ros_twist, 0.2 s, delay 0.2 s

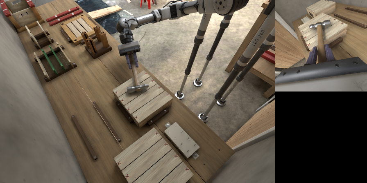R 661 -150 87, 33 80 -50, 91 -40 -5, 27. Base. Camera 932 329 686, -27 -47 -84, -81 59 -7

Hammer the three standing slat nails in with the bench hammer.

twist: {linear: {x: 0.002, y: 0.004, z: -0.003}, angular: {x: -0.02, y: -0.05, z: 0.01}}
gripper: {position: 0.047}
cmd_vel: {linear: {x: 0.000, y: 0.000}, angular: {z: 0.00}}
